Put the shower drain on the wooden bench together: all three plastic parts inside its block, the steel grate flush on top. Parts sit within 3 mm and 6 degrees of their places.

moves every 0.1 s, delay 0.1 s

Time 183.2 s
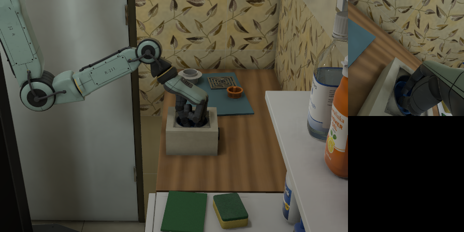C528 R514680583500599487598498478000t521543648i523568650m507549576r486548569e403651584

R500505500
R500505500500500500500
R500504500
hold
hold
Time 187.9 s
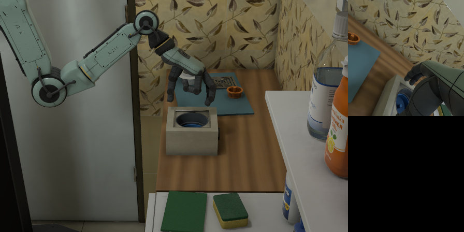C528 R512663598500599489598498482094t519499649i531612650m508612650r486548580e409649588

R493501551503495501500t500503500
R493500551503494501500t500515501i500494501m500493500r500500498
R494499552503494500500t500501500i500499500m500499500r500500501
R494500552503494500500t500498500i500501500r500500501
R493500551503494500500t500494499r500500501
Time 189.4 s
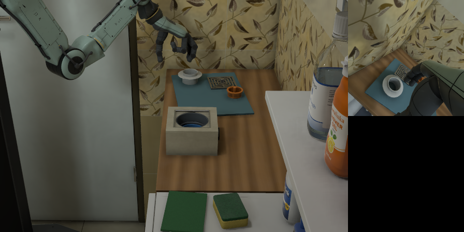C528 R500665683501600498599499511086t519503649i531609650m508608650r486548580e417641617

R499516507
R500509501
R500503499
hold
hold
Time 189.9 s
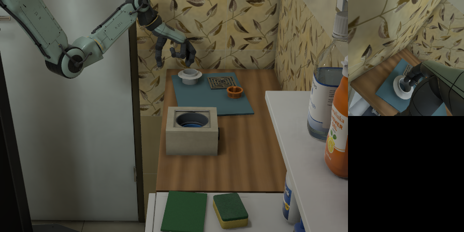C528 R499672688501600500599499512086t519503649i531609650m508608650r486548580e416641618

Rt498491500i497502500m497510500r500498494
Rt498489500m497515499
Rt497483497m498513499r500498494
Rt497479494m499509500r500498496
Rt497479492r500499497
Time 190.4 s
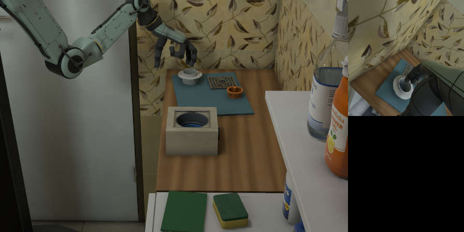C528 R500672688501600500599499512105t517492648i528610650m505622649r486546574e416641618

Rt498483492
Rt499487493
Rt499492495
hold
hold
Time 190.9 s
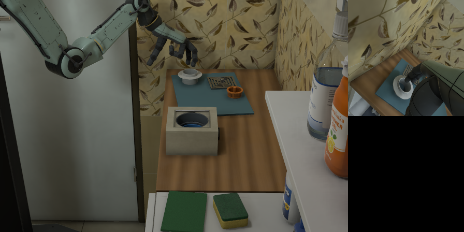C528 R500672688501600500599499512115t514466637i528610650m505626650r486545571e416641618

R500508500
R500516499501500499500
R500519499
R500517499
R500513500
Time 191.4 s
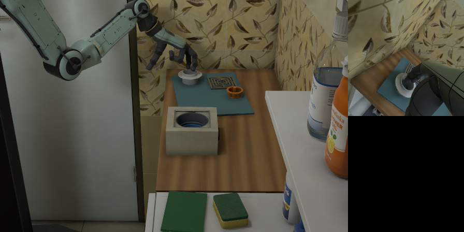C528 R500678688502600500599498512115t514464636i528610650m505626650r486545571e415642616

R500510500
hold
hold
hold
hold
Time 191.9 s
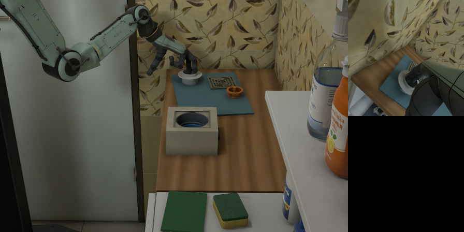C528 R500682688502600501599498512115t514464636i528610650m505626650r486545571e414643615

Ri500492500
Ri500492501
Ri500492500
Ri500492500
Ri500492500
Ri500492500
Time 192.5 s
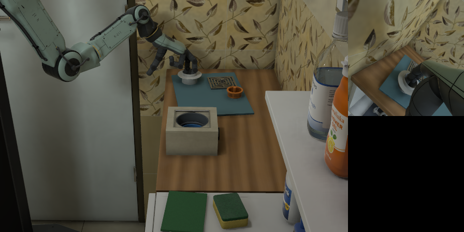C528 R500682688502600501599498512115t514464636i527600650m505626650r486545571e414643615

Ri501492499
Ri501492499m500502499
R499501500i501493500m499504499
Rm498507498
Rm497508498
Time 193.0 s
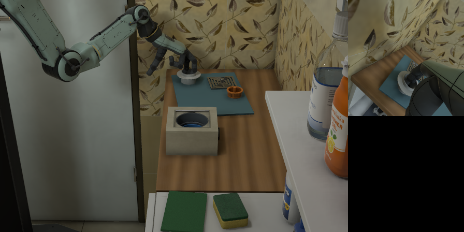C528 R500682688503600501599497512115t514464636i528596650m506623650r486545571e414643615

Rm496508498
R500498500
R500490499m496507498
R500479500i501495499m496507499
R501464500m497506499
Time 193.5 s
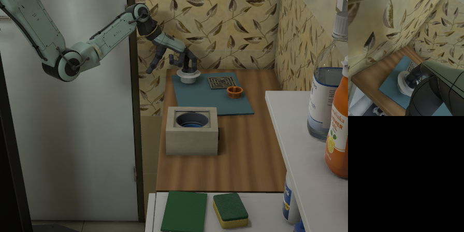C528 R499679688502600501599498512115t514464636i528597651m505624649r486545571e414643615

R501454496
R501455484500501500500m499506499
R500463469499502500500m500506499
R500477456499503501500
R500490448499504501500i500494500m500505499
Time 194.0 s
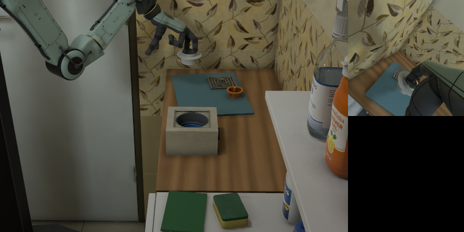C528 R500658679503600501599497510115t514464636i528597650m505624649r486545571e417642616

R501497445499504500500m500505500
R501500445499505500500m499504500
R500500445499506501500m498504500
R500500446500506501500m496505499
R500501445499506500500m495506499
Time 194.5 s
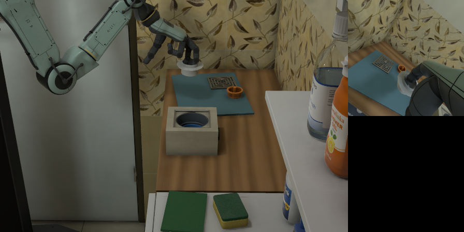C528 R500656649502600501600498501115t514464636i527596650m506624650r486545571e412647602

R500501445499506500500m496508498
R500500445499506500500
R501500445499506500500
R501500446499506500500m499508498
R500500446499506500500m500508498
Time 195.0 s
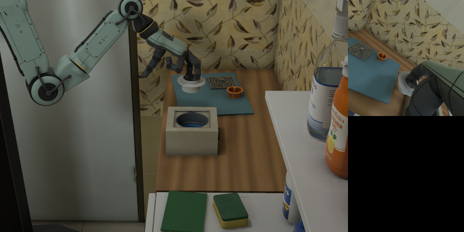C528 R501657618502600501600498490115t514464636i527597650m504624650r486545571e405650591

R500500446499506500500m501507499
R500501448499505500500
R500504455499504500500m499505499
R500508463499504500500m497504499
R500511477499504500500m496504500
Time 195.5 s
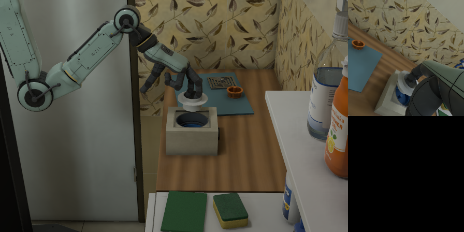C528 R501658591502600501598498481115t514464636i527597650m507625649r486545571e401651584

R500511489m496503500
R500507497499501500500m496503500
Rm497504500
R500500500m498506499
Rm500508498
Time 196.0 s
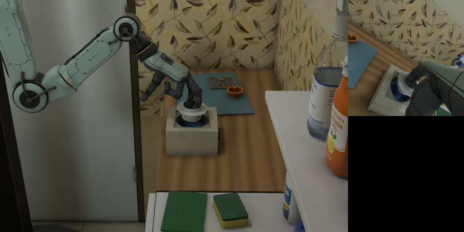C528 R501662586502600500598498478115t514464636i527597650m504623650r486545571e398652583

Rm501508498
R500504501499500499500m502508498
R499512502497500497500
R499517502497500496500m499507499
R499518501497500496500m497506499
